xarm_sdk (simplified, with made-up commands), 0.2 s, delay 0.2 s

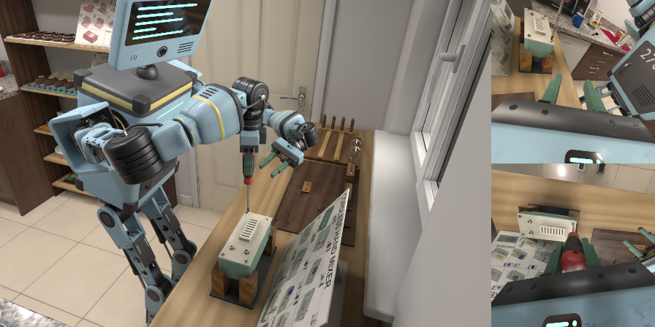R 469 -169 298, 0 0 -100, -34 94 0, 33. L 476 24 183, -46 -81 -36, -88 40 24, 42. Base. Camera 714 -910 760, -28 82 -50, 94 33 2
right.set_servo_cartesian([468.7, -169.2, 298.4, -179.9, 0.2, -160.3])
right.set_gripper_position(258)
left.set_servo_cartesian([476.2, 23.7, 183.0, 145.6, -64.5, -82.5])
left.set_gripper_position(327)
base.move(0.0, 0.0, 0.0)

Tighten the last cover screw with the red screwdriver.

right.set_servo_cartesian([468.7, -170.2, 292.4, -179.9, 0.2, -160.3])
right.set_gripper_position(4)
left.set_servo_cartesian([476.4, 23.6, 182.5, 145.3, -64.5, -82.3])
base.move(0.1, -0.2, 0.0)
